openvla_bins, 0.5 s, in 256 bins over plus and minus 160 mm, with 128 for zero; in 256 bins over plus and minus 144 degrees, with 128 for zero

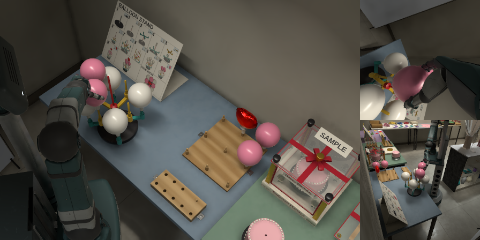R -326 -111 1605, 43 14 89, -71 -56 43, 89, tips 15 -6 124, 21 100 126, 4 97 125. Base. Camera 1597, 1 -58 -82

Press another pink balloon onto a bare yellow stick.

128 129 130 128 128 128 197 128 131 128 128 127 129 128 127 129 128 128 128
